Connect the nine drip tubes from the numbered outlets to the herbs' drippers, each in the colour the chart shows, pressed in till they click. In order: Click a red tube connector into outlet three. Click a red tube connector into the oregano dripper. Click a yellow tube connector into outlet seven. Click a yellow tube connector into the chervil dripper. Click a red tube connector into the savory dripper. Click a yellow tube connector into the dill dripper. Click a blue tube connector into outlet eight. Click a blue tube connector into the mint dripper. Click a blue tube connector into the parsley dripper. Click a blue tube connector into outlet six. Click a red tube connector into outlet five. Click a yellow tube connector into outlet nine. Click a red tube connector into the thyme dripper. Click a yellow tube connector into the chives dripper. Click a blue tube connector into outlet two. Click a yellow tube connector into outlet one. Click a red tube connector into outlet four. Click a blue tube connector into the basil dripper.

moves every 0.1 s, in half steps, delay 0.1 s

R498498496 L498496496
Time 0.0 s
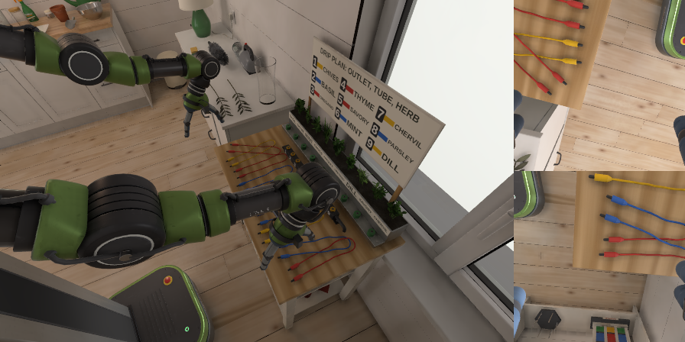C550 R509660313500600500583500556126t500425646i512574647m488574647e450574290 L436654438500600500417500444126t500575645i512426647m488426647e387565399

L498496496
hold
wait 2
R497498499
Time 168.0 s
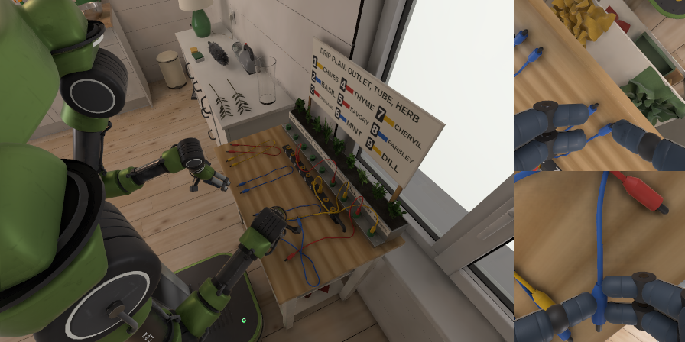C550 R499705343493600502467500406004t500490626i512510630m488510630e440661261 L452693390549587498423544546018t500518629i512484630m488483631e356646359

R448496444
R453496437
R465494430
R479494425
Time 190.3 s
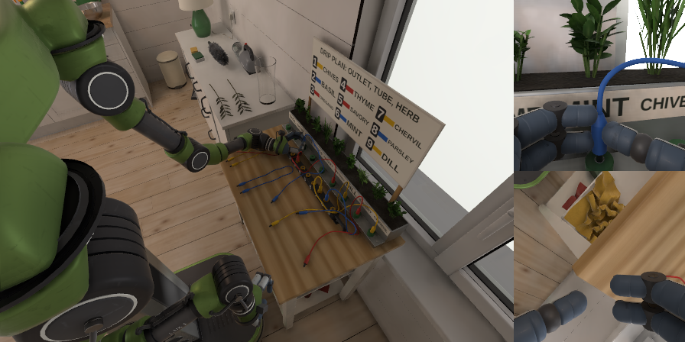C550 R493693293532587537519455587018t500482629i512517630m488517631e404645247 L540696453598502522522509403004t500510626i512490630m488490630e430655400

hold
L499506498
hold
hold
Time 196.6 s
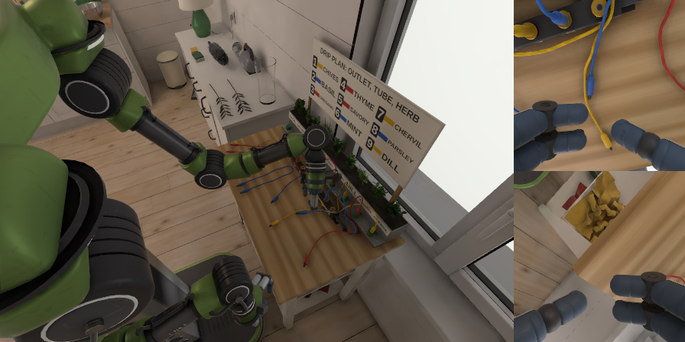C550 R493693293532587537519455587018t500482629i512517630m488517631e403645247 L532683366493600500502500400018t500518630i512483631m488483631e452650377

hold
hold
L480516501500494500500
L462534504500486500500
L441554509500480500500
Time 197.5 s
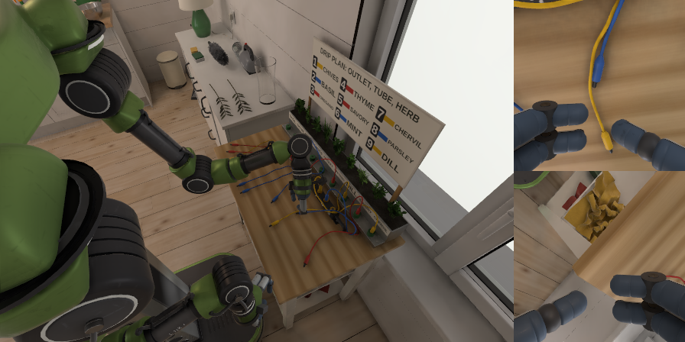C550 R493693293532587537519455587018t500482629i512517630m488517631e403645247 L521693368493600499516500401018t500518630i512483631m488483631e438656377

L471574504
L485568501
L493560499t500496500i500504500m500504500
L497548499t500495500i500505500m500505500
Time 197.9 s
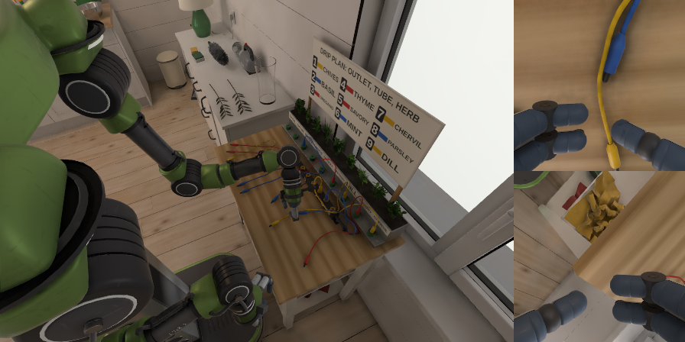C550 R493693293532587537519455587018t500482629i512517630m488517631e404645247 L515706368493600498522500403018t500518630i512483631m488483631e430659377

L498536501t500495500i500505500m500505500
L498522501t500495500i500505500m500505500
L498510501t500495500i500505500m500505500
Lt500496501i500505500m500505500
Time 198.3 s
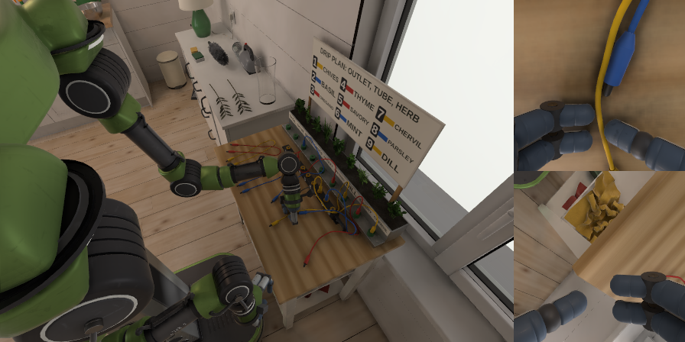C550 R493693293532587537519455587018t500482629i512517630m488517631e404645247 L515713368493600498522500403006t500512629i512488631m488489631e429659377

L496508502t500496501i500505500m500505500
Lt500496501i500505500m500505500
L496508502t500498501i500506500m500506500
L496508502t500501500i500506499m500506499
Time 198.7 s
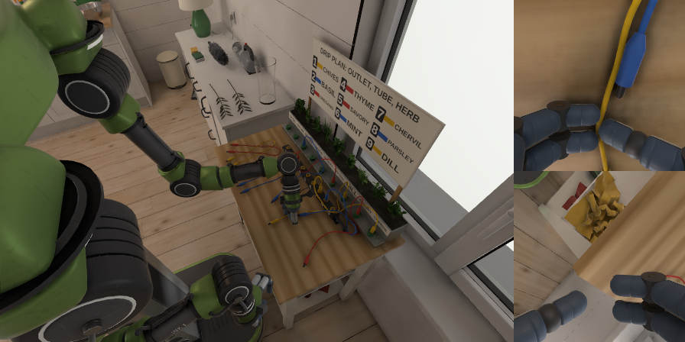C550 R493693293532587537519455587018t500482629i512517630m488517631e404645247 L515713368494600498522500403000t500508629i512492631m488493631e429659377

L496506502t500499499i500502498m500502498
L497500504t500492495i500506496m500506495
L497492506501502502500t500485490i500511493m500511492
L500486521500506500500t500481486i500515490m500514490
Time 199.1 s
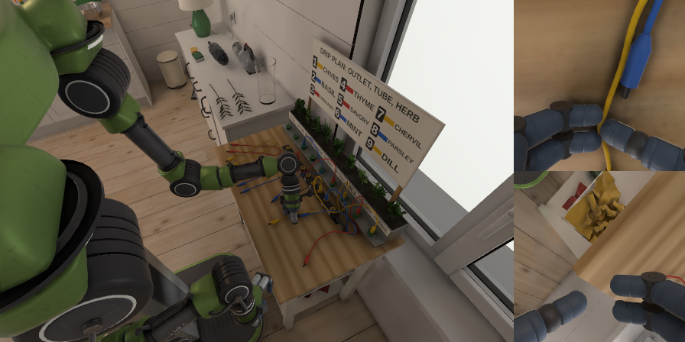C550 R493693293532587537519455587018t500482629i512517630m488517631e404645247 L515713368494600498522500403000t500509629i512494631m488495631e429659377

L504482534500512500500i500514491
L513486545500518500500t500484488m500513492
L520492551500520500500
L528500549500520500500
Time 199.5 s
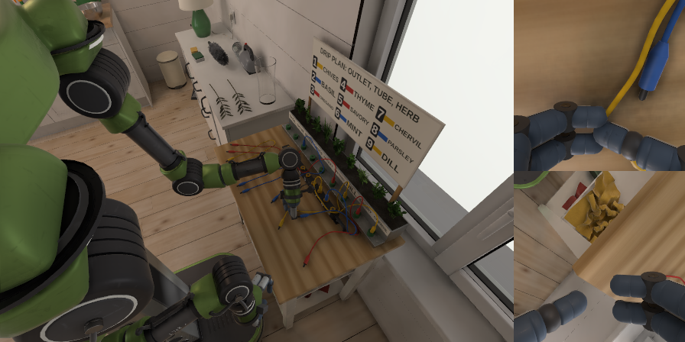C550 R493693293532587537519455587018t500482629i512517630m488517631e404645247 L516711373494600499517500401000t500504627i512497629m488497629e432658378

L531504542500520500500t500486490i500511493
L530506532500518500500t500492494i500505496m500506496
L525508521500514500500t500504500i500495500m500495500
L513506511t500512502i500487501m500487501
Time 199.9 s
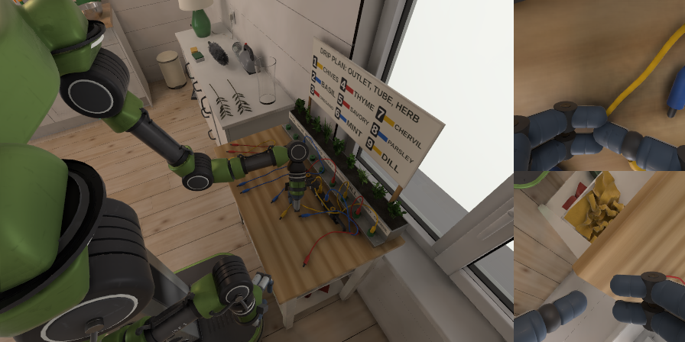C550 R493693293532587537519455587018t500482629i512517630m488517631e404645247 L521711381493600499505500400000t500505627i512497629m488497629e439656381

L505504504502504499500t500514503i500486502m500486502
Lt500513503i500488501m500487501
L499498498t500505502i500492501m500491501
L499494498t500501500m500494500
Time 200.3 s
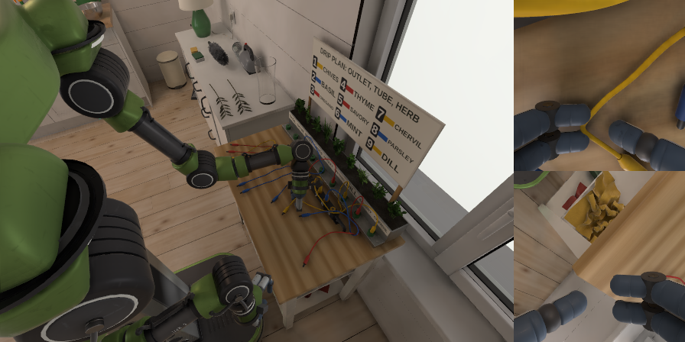C550 R493693293532587537519455587018t500482629i512517630m488517631e403645247 L523712382493600500501500400017t500517629i512483630m488484631e442655382

L499486498t500499500
L501472497m500499500
L502458492i500501500m500501500
L511446474m500502500
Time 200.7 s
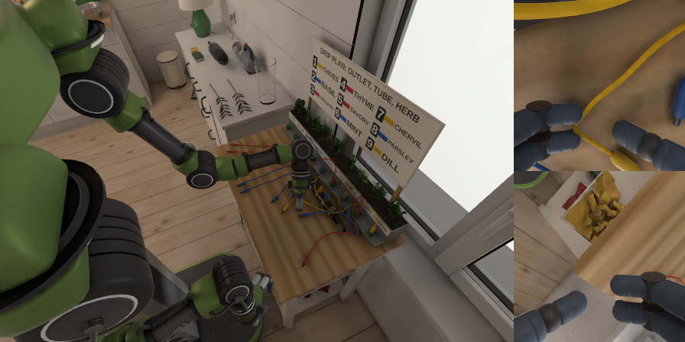C550 R493693293532587537519455587018t500482629i512517630m488517631e404645247 L523711382494600500501500400023t500518630i512479631m488479631e442655381

L520444456i500502500m500502500
L526450443i500503500m500503500
L528462442i500503500
L521476455m500502500
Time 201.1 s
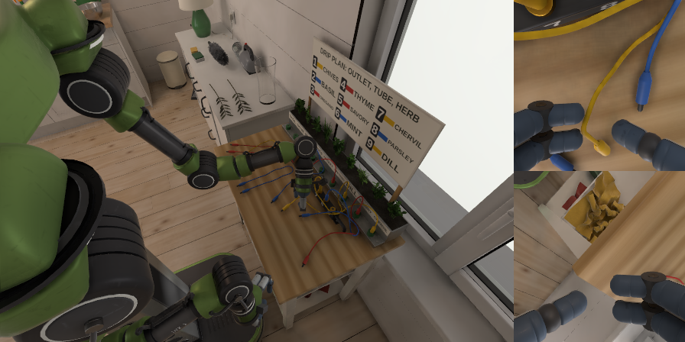C550 R493693293532587537519455587018t500482629i512517630m488517631e404645247 L526702376494600501501501400021t500518630i512481631m488481631e445654380

L512486471
L506492486m500501500
hold
hold
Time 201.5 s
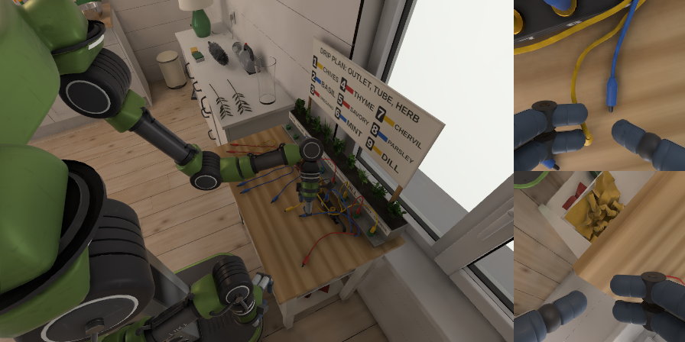C550 R493693293532587537519455587018t500482629i512517630m488517631e404645247 L529699370493600501501501400019t500518630i512483631m488482631e447653378

hold
hold
hold
hold
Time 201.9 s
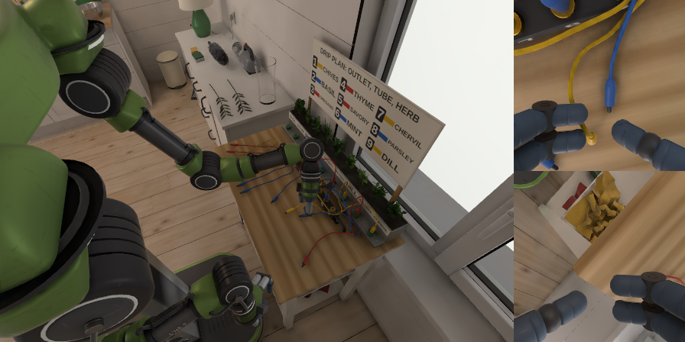C550 R493693293532587537519455587018t500482629i512517630m488517631e403645247 L529699370493600500501500400019t500518630i512483631m488483631e448653378

hold
hold
hold
L496504502t500507500i500494500m500493500
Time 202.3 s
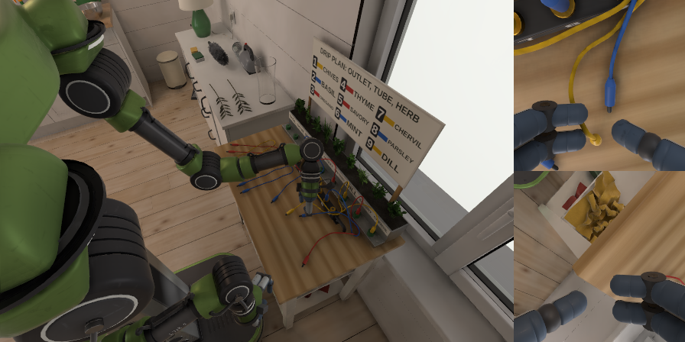C550 R493693293532587537519455587018t500482629i512517630m488517631e403645247 L529699370494600500501500400019t500518630i512483631m488483631e447653378

L497508504t500515500i500485500m500485500
L497514506498498501500t500522511i500478511m500478511
L498518508t500516513i500483513m500484513
L497520511m500491510
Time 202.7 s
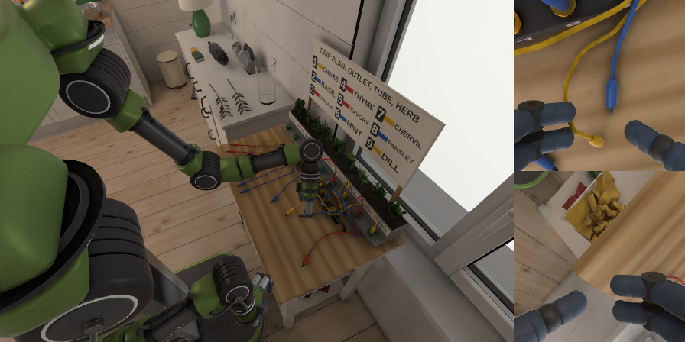C550 R493693293532587537519455587018t500482629i512517630m488517631e403645247 L529700370493600500502500400046t500532633i512470634m488469634e447653378

L496520509500498500500t500505505i500495505m500495505
L496516509
L497514506500498500500
hold
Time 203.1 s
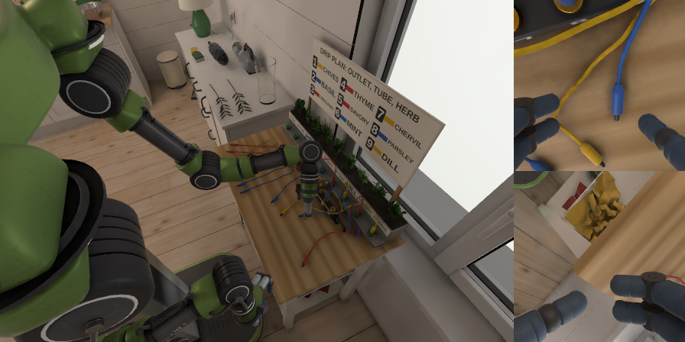C550 R493693293532587537519455587018t500482629i512517630m488517631e403645247 L529703372493600500503500400069t500543643i512458645m488458645e447653379

L498506501
L498502501
L498500501
L498496501
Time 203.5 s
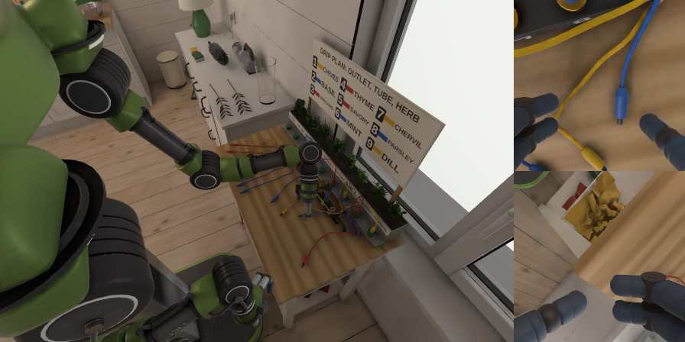C550 R493693293532587537519455587018t500482629i512517630m488517631e403645247 L529705372493600499503500400070t500544644i512457645m488457645e447653379

hold
hold
L497494499
L497492499
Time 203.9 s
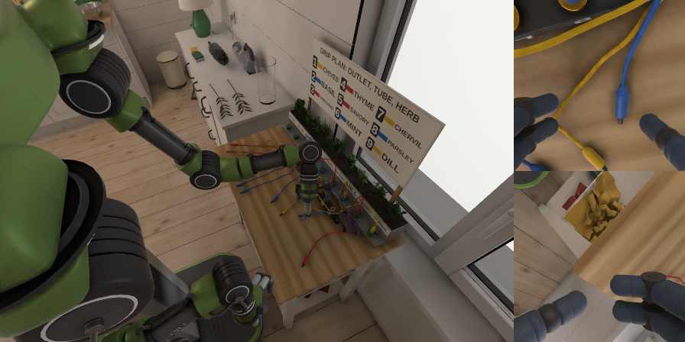C550 R493693293532587537519455587018t500482629i512517630m488517631e403645247 L529704372493600499503500400070t500544644i512457645m488457645e447653379

L497490499t500496495i500504494m500504494
L498486501t500488486i500512486m500512486
L500482500t500488487i500511487m500511487
L501480497500498500500t500490491i500510492m500510492
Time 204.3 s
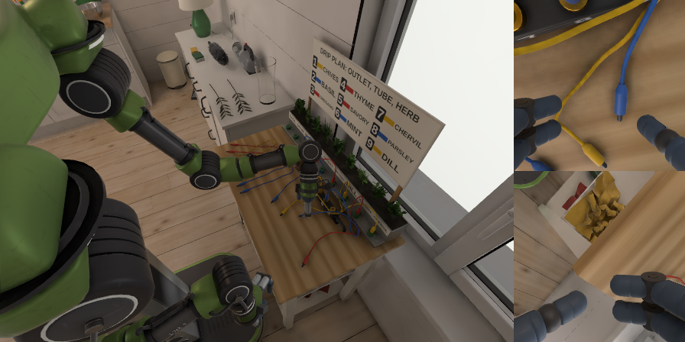C550 R493693293532587537519455587018t500482629i512517630m488517631e403645247 L529703372493600499503500400058t500538638i512464639m488463639e447653379

L502480495500496500500t500491497i500509497m500510497
L504482491500494500500t500490499i500511499m500511499
L507484487500494500500t500497499i500502499m500502499
L508488485500494500500t500491496i500507498m500506498
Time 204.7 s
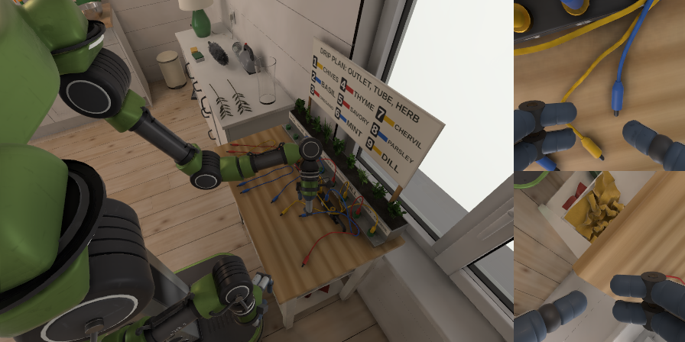C550 R493693293532587537519455587018t500482629i512517630m488517631e403645247 L529700372493600499505500400032t500525630i512476631m488477631e447653379

L509492482500494500500t500497500i500503500m500503500
L507498483500494500500t500493497i500506498m500506498
L506500486500494500500t500499502i500502501m500502501
L503502489t500496499i500503499m500503499
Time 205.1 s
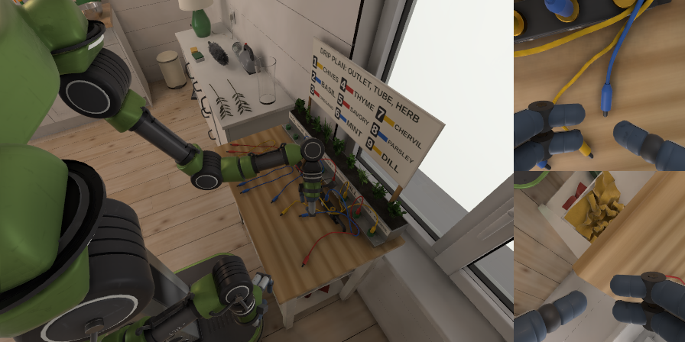C550 R493693293532587537519455587018t500482629i512517630m488517631e403645247 L531699368493600499509500400019t500518627i512482629m488482629e448652378

L502502492t500491495i500507497m500507497
Lt500499500i500502500m500502500
L499502498t500504503i500498502m500498502
hold
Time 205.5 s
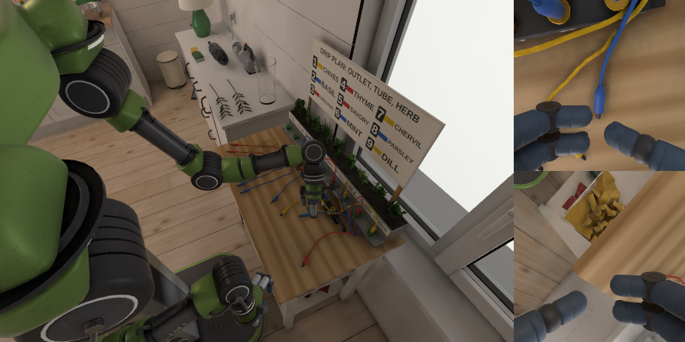C550 R493693293532587537519455587018t500482629i512517630m488517631e403645247 L532699367493600499510500401009t500512625i512487628m488486628e448652378

Lm500498501
hold
hold
L497516499500496500500
L496534500499494498500
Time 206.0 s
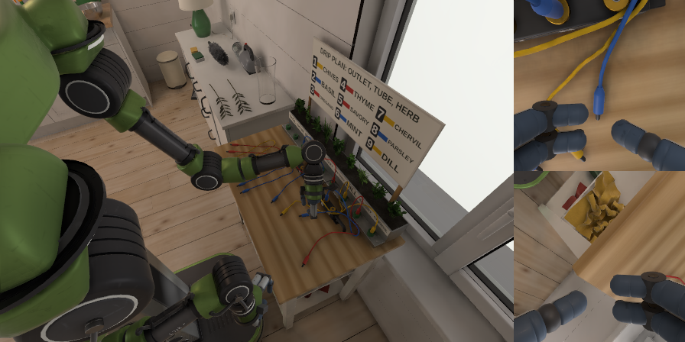C550 R493693293532587537519455587018t500482629i512517630m488517631e403645247 L532699367493600499510500401018t500518629i512483631m488483630e448652378

L496548500499494498500
L496550502501494497500
L498544501
L498536501
